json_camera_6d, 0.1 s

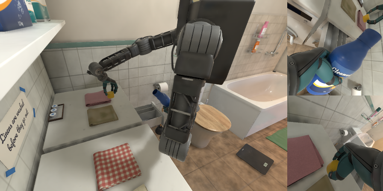R -249 -22 970, -4 90 43, 56 -34 76, 42, tips 15 17 124, 22 71 125, 4 75 126, -12 70 122. L 182 55 960, -6 -34 94, 69 -69 -21, 53, tips 15 -13 124, 20 -82 125, 4 -81 125, -13 -82 122. Base. Camera 1439, 3 -86 -52
{"right": {"position": [-0.249, -0.022, 0.970], "rotation": [-0.826, -0.274, 0.493, 0.563, -0.336, 0.755], "gripper": 0.042, "thumb": [0.015, 0.017, 0.124], "index": [0.022, 0.071, 0.125], "middle": [0.004, 0.075, 0.126], "ring": [-0.012, 0.070, 0.122]}, "left": {"position": [0.182, 0.055, 0.960], "rotation": [-0.721, -0.635, -0.277, 0.690, -0.692, -0.212], "gripper": 0.053, "thumb": [0.015, -0.013, 0.124], "index": [0.020, -0.082, 0.125], "middle": [0.004, -0.081, 0.125], "ring": [-0.013, -0.082, 0.122]}, "base": [0.000, 0.000, 0.000]}

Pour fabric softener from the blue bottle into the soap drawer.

{"right": {"position": [-0.235, -0.065, 0.946], "rotation": [-0.830, -0.275, 0.485, 0.557, -0.355, 0.751], "gripper": 0.027, "thumb": [0.015, 0.023, 0.123], "index": [0.021, 0.068, 0.125], "middle": [0.004, 0.073, 0.124], "ring": [-0.013, 0.067, 0.121]}, "left": {"position": [0.192, 0.067, 0.969], "rotation": [-0.819, -0.522, -0.236, 0.573, -0.767, -0.291], "gripper": 0.038, "thumb": [0.020, -0.047, 0.116], "index": [0.020, -0.062, 0.122], "middle": [0.004, -0.069, 0.122], "ring": [-0.013, -0.077, 0.121]}, "base": [0.000, 0.000, 0.000]}
